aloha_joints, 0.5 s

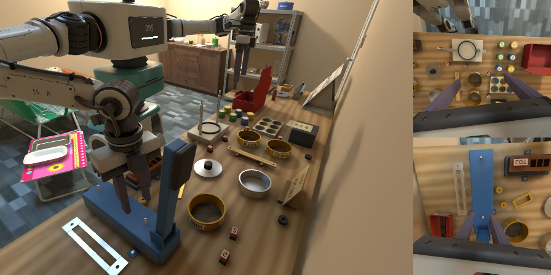R joints 71 81 -81 105 84 -81 45, 392 -443 128, 0 0 -100, 36 93 0, 42. L joints 93 46 -76 101 95 -105 56, 458 224 293, 0 0 -100, 0 100 0, 128. Torso joints 408. Base. Camera 658 -700 524, -30 80 -52, 92 38 5
[1.630, 0.805, -1.335, 1.757, 1.666, -1.837, 0.970, 1.00, 1.243, 1.419, -1.419, 1.836, 1.473, -1.420, 0.785, 0.33, 0.408, 0.000, 0.000, 0.000]

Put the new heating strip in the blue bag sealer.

[1.631, 0.805, -1.334, 1.756, 1.667, -1.838, 0.969, 1.00, 1.330, 1.049, -1.451, 1.628, 1.449, -1.493, 0.986, 0.33, 0.408, 0.000, 0.000, 0.000]
